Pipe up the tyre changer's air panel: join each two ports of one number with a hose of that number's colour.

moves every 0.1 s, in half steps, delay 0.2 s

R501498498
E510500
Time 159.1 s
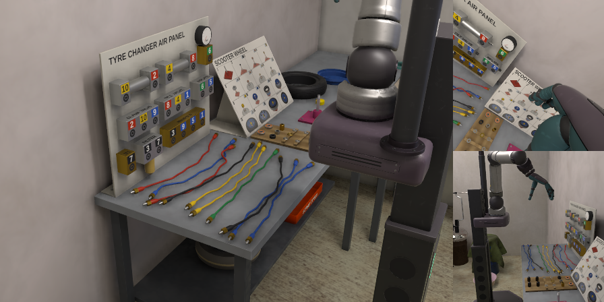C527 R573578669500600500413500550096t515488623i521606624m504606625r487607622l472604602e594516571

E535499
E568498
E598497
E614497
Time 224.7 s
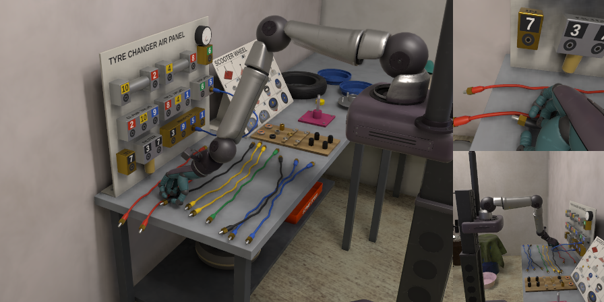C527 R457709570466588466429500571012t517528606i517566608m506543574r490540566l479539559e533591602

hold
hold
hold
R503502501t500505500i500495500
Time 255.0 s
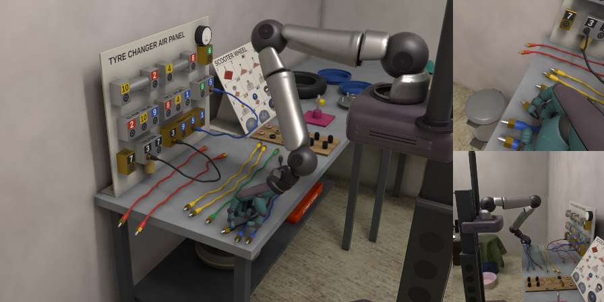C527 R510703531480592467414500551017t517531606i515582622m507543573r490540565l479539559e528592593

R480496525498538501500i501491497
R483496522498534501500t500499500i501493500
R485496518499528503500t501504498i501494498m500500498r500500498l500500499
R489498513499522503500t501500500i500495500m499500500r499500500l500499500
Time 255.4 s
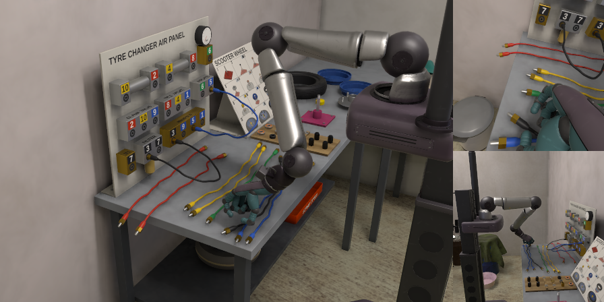C527 R506702536472592471428500570015t517528606i517572608m507544574r490540566l479539560e529594594

R496500509499514503500t500498500i500499500r500500501
R499500505t500502499i501494498m500500499r500500499l500500499
Rt499499500i500499500m500500501r500500501l500501500
Rt500504499i501495499m500500499r500500499l500501499
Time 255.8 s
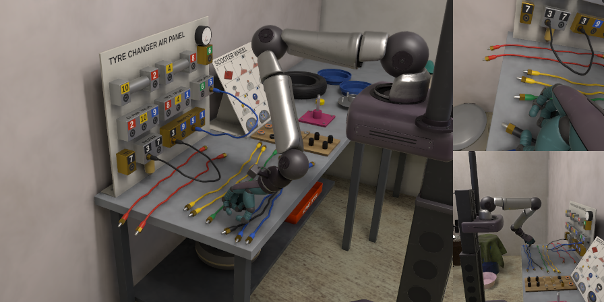C527 R504702538468591475438500578012t518528606i517567607m506543574r490540566l479539560e529596594

Rt500499501i500501501m500500501r500500501l500500501
Rt500499501i500501501m500500501
R503498501500504500500
R503500498499508498500
R503502498499516498500
R502504496498522497500
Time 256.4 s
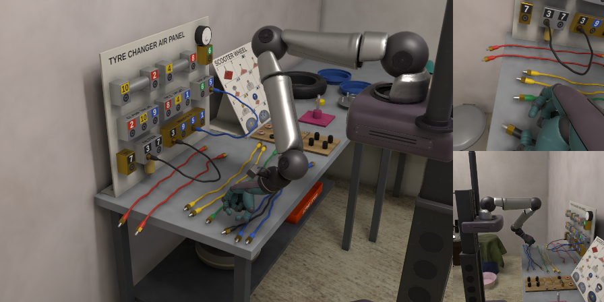C527 R504702538468591475438500579010t517529606i518565608m506543574r490540566l479539560e529596594

R502504496498528497500
R503506494498534497500
R503508494498538497500
R503510494498542497500
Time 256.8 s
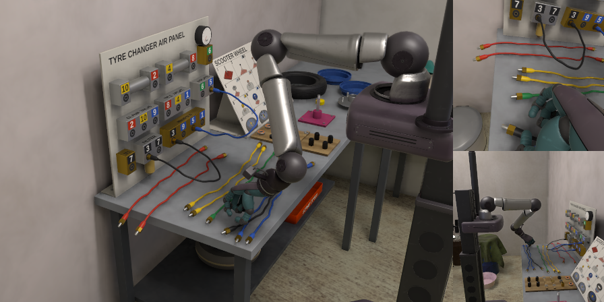C527 R504702538466592478448502585011t517529606i518566608m506543574r490540566l478539560e528599593

R503512494497542495500
R503514494495540496500e501542486
R503514494496536498500e503544489
R504516495496532498500e503538489
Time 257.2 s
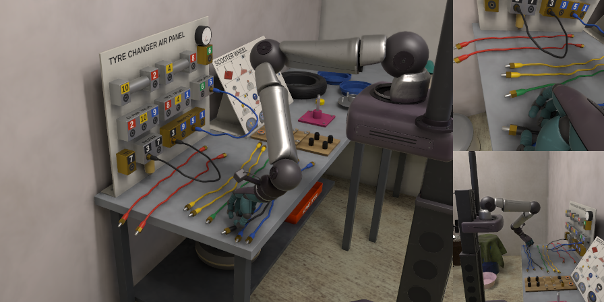C527 R504704537464592485470504595011t517529606i518566608m506543574r490540566l478539560e528605589

R502516496497526499500e502530487
R501518497497520499500
R497514506
R489508518
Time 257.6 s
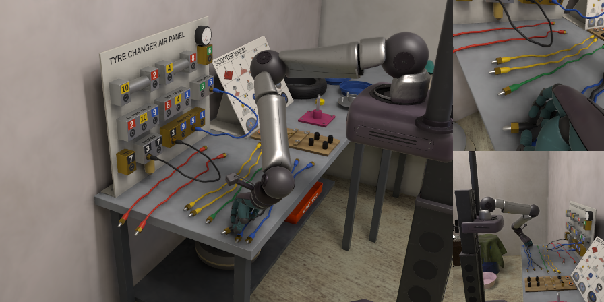C527 R504707536463592490490506599011t517529606i518566608m506543574r490540566l478539560e528612587

R483502531500502500500
R479500535
R484494528500498500500
R495488515501494502500
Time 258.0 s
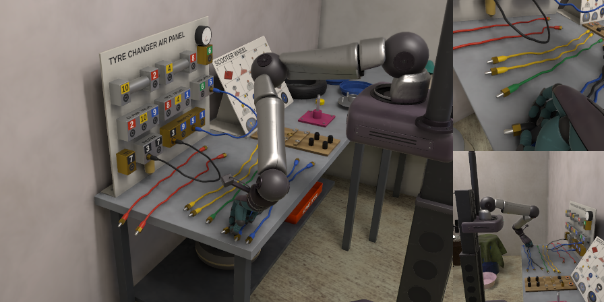C527 R502709538463593491495507600011t518528606i518566608m506543574r490540566l478539560e529613588

R504482502502488503500
R508482498505482504500
R509484495505476504500
R509488495505472504500
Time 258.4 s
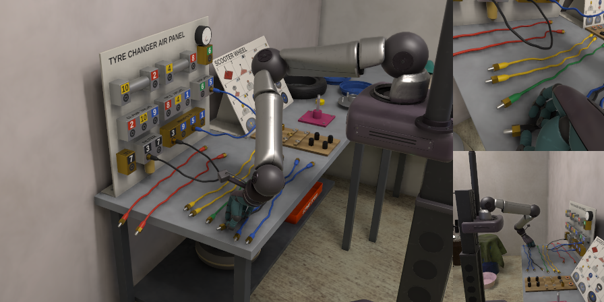C527 R500708542463592491492507599011t517528606i518566608m506543574r490540566l478539560e529610591

R508492498506472506500
R508494498506474506500
R506496499503476505500
R506496499502480503500e501494506
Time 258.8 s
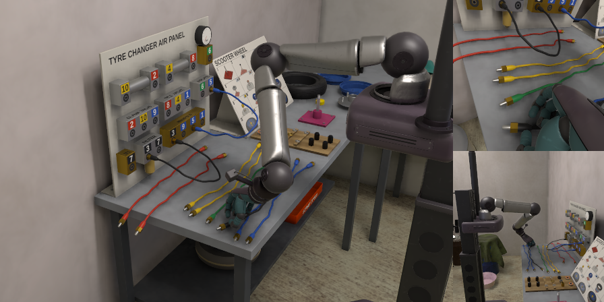C527 R501706541462592488477503597011t517528606i518566608m506543574r490540566l478539560e528607591

R503498501502488503500
R504498500501494502500
hold
hold
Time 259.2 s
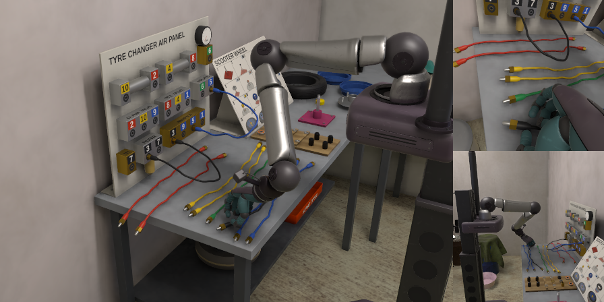C527 R502705541461591485465500594011t517528606i518566608m506543574r490540566l478539560e528605591

hold
R501502502500496500500
R499504503500490500500
R497506502501484502500
R496510500499480503500
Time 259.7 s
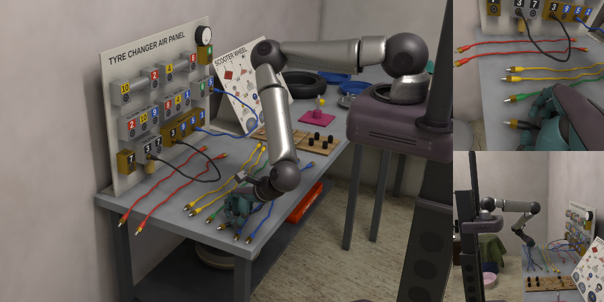C527 R502705540462591484463500593011t517528606i518566608m506543574r490540566l478539560e528605591

R495514499498478501500
R493516500498478501500
R493518500500482500500
R493518500501486502500
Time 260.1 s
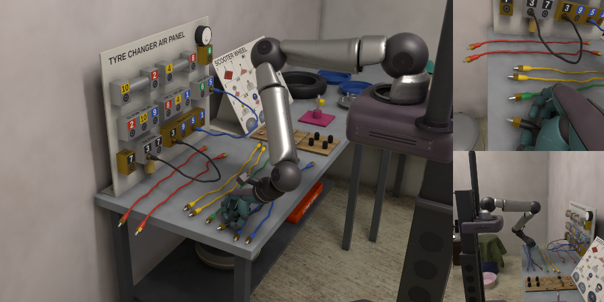C527 R501707540463591480454500589011t517528606i518566608m506543574r490540566l478539560e528604592

hold
R499514498
Rt498499501
hold
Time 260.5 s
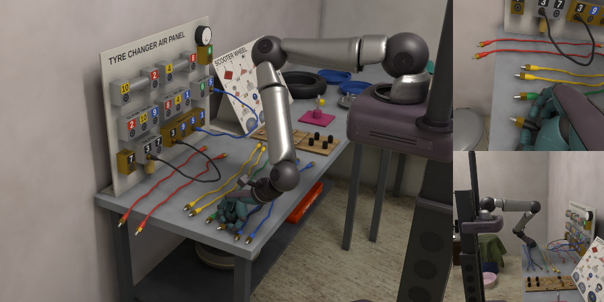C527 R499710540465591476446501584011t518529606i518566608m506543574r490540566l478539560e529603593

R503498501500500500500
hold
hold
hold
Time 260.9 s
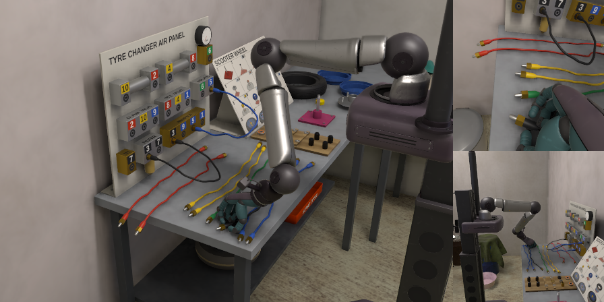C527 R499711540465591477445500584011t517528606i518566608m506543574r490540566l479539560e528604592

Rt500505500i500495500
R501502502
Ri500495500
Ri501495500
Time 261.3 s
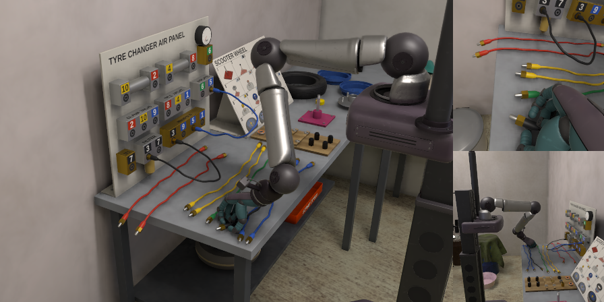C527 R499711540465591477445500584008t517530607i518563608m506543574r490540566l479539560e528604592

Ri501495500
Rt500498500i500497500
Rt500504498i501494497m500500499r500500499l500500499
Rt501511495i502489494m500500497r500500497l501500497
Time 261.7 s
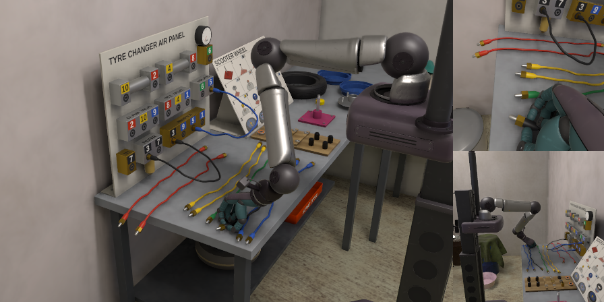C527 R499711540465591477446500584003t518533606i519559608m506543574r490540566l479539560e528604592

Rt502516492i503486491
Ri503486492m500500497r500500497l501501497
R503496501t501513494i502488494m500500497r500500497l501501497
R500482500497504499500t501508496i502492496m500500497
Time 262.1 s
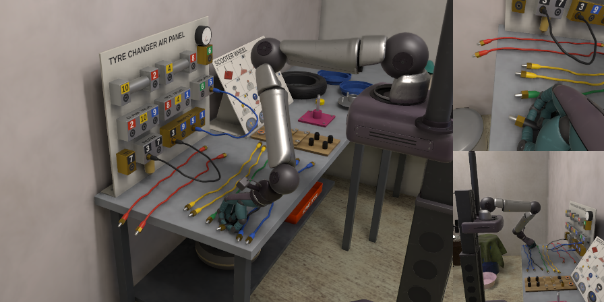C527 R499711540465591477445500584001t518534605i519557607m506543571r490540563l479539557e528604592

R497462502495510499500t501510495i502490495m500500497r500500497l500500498
R482440508492518498500t500506497i500493496m500500497r500500497l500500498
R466426517487528498500m500500497l500500498
R446428527485534497500m500500497r500501497l500501498e517462541
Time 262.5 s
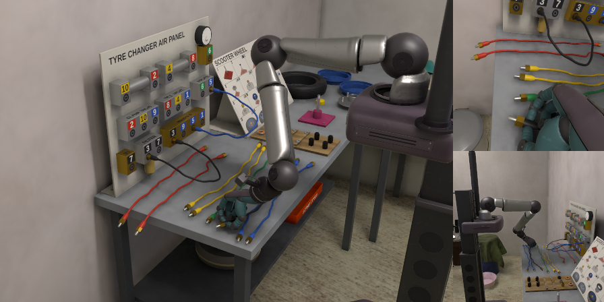C527 R498707540464590476448502586001t518534606i519557608m506543568r490540560l479540554e529602593

R433440536482540497500m500500497
R428452551483542498500
R428462563485542502500m500501499r499501499l500501499
R426468573486542504500
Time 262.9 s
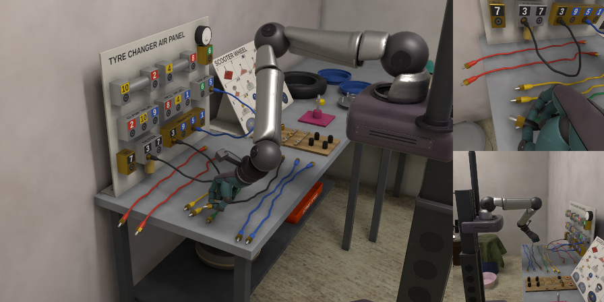C527 R489696545461589476467511594001t517534606i518557608m506543564r490541557l479541552e531595599

R424472576487542505500e516502528
R421478576488544507500m500501499r500502499e511510524
R418480570491544508500
R416480562491544508500
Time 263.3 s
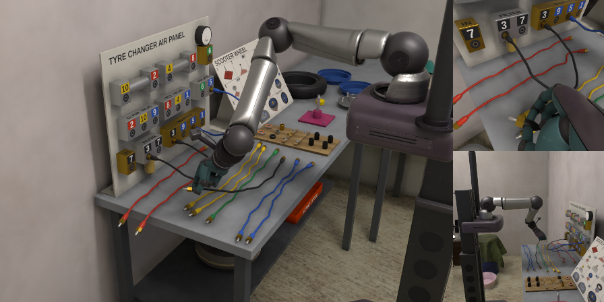C527 R477691555455587479489518598002t517534606i518557608m506544563r490542556l478542551e534593605

R415482554490544506500
R417480544487544505500
R416482535489544504500
R416492530489542504500
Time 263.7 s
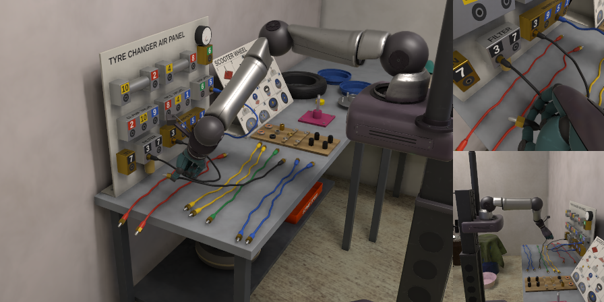C527 R459687568446583488517525595002t517534606i518557608m506545562r490543556l478542551e534595606

R415502528491540505500
R424512525491534505500
R440516521494526506500t501507497i502492496
R466512513498516504500t501509496i502490495
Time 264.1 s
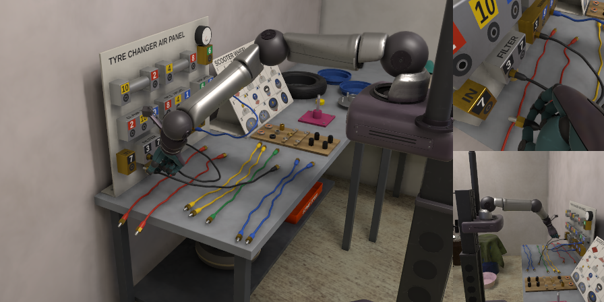C527 R444687574442582497540532586002t517534606i518557608m506545562r490543556l478542551e531600598

R486504508t501510495i502489494
Rt501506497i501493496
hold
hold
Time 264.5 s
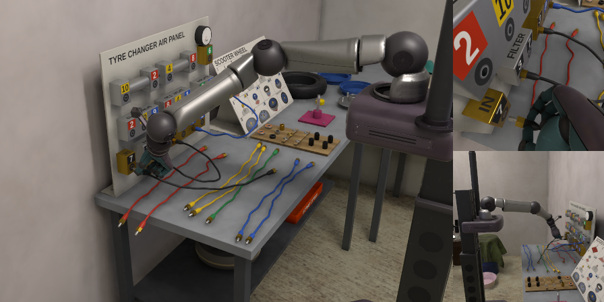C527 R437689576441581501547534581002t517534606i518557608m506545562r490543556l478542551e528605590

hold
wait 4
R503496501496510498500
R501496502494516494500
R499496503494516494500
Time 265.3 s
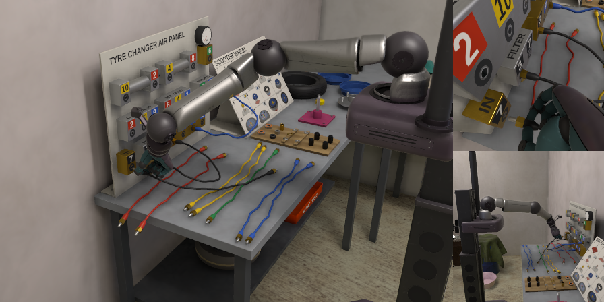C527 R437689576441580501547534582002t517534606i519557608m506545562r490543556l478542551e528605590

R497498506
R495498507
R495498507
R494496506
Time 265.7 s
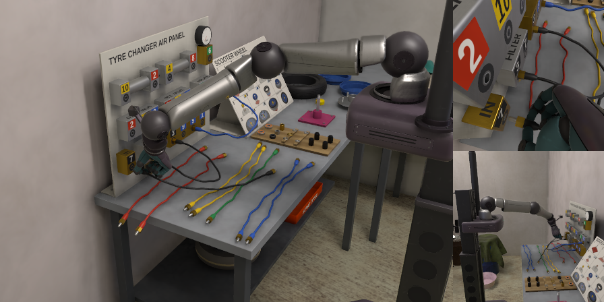C527 R437689577443582503554535577002t517534606i519557608m506545562r490543556l478542551e527606587

R494494506
R495492507
R495490507
R493492508t502508496i502491495
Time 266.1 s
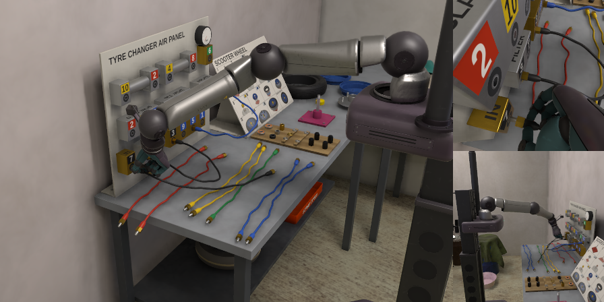C527 R436688578443582503554535576002t517534606i519557608m506545562r490543556l478542551e527606586

R490492510t502509496i502489494
R486494512t502511495i502488494
R484494512t503513494i502487493
R484494512t503514493i502485492
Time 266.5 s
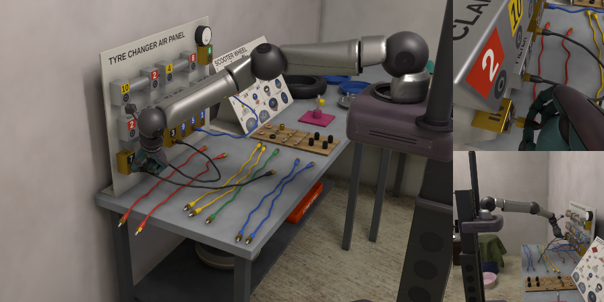C527 R435688578443582503554535576002t517535606i519557608m506545562r490543556l478542551e527606585

R482492513t504514492i503484491
R482492513
hold
R498494504
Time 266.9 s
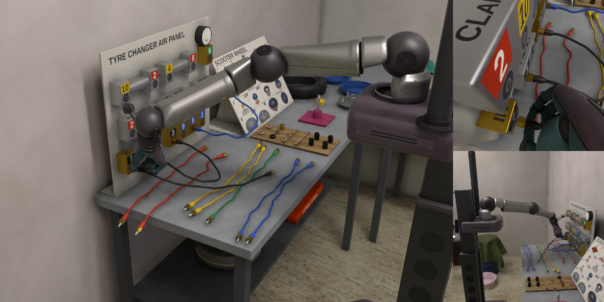C527 R434688579444583503555535576001t516535605i519558608m506545562r490543556l478542551e526607583

R504496502
R509496499
R512496497
R512496497
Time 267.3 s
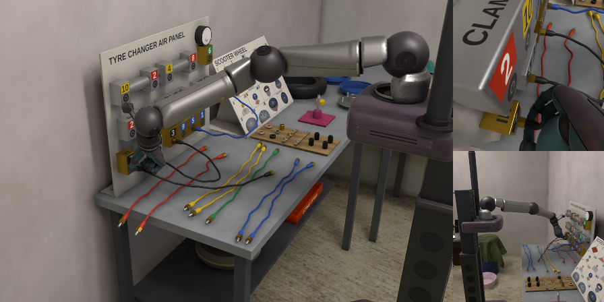C527 R433687579443582503555535576001t516535605i518558608m506545562r490543556l478542551e526607583

hold
Rt502516491
hold
hold
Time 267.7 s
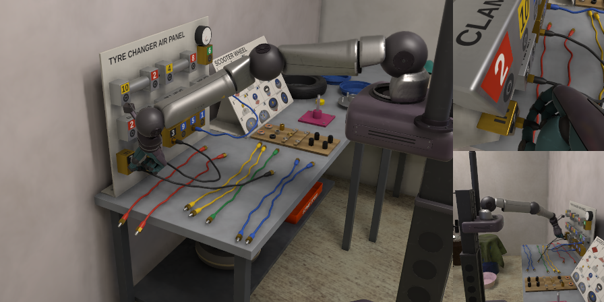C527 R433687579443582503554535576002t517534606i518557608m506545562r490543556l478542551e527606585

R504498500
hold
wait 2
R503498501
hold
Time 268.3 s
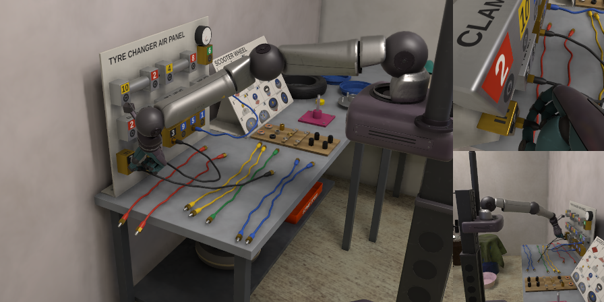C527 R433687579443582503554535577002t517534606i518557608m506545562r490543556l478542551e527606585

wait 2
Rm500500501
Rt502510495i502491494m500499503r500499502l500499501
Rt501501499i500501498m500499506r500497505l501498505
Rt501495500i499508499m500498509r500499506l501497506
Rt501493500i499509499m500500505r500499505l501498507
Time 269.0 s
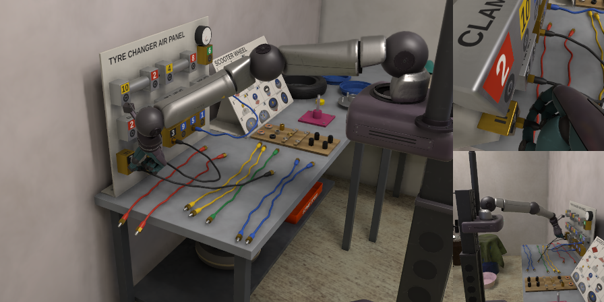C527 R433687579443582503554535577001t516534606i518557608m506545563r490543556l478542551e527606585

Rt501493501i499508500m500500502
Rt500497501i499503501m500500502r500500503
Rm500500504r500500504
Rt500501500i500499500r500500504
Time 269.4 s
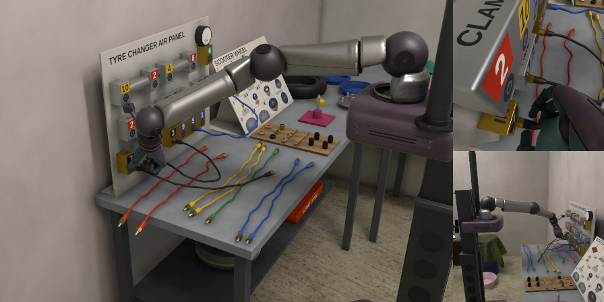C527 R433687579443582503554535576012t517528606i517566607m506544570r490541562l479539558e527606585

Rr500499504
Rr500499504
Ri500499500
R507496500
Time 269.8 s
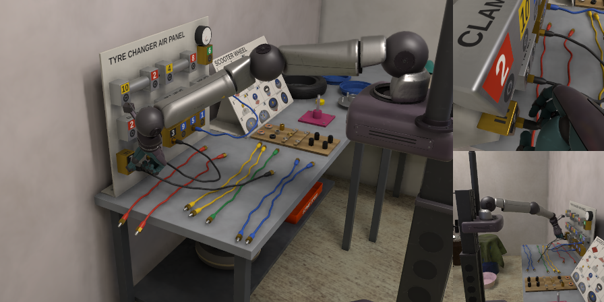C527 R433687579443582503554535576012t518528607i517566608m506543574r490540566l479539559e527606585

R520488495500500500500
R539478491499502498500
R563460493495508499500
R582446506489516497500r500500498
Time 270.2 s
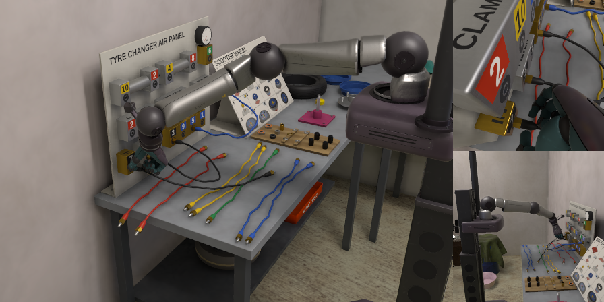C527 R435687579443582503555534576011t518528607i517566608m506543574r490539569l479539559e527606586

R598440526485526497500
R606442547480536498500
R609450561480542498500r500500499
R612458567480544498500r500501499
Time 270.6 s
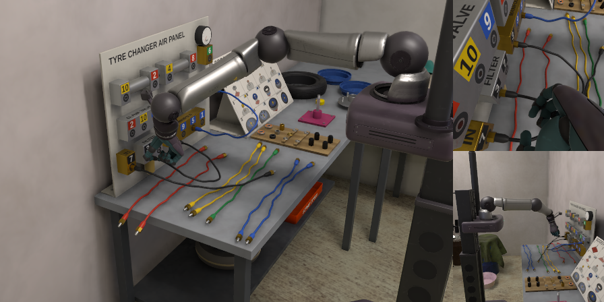C527 R447679579445583504561537570011t518528607i517566608m506543574r490540568l479539559e531598599

R615470567482544497500e576488599
R618480568483546494500e582494594
R618490564484546493500e580502583
R615500558486546492500
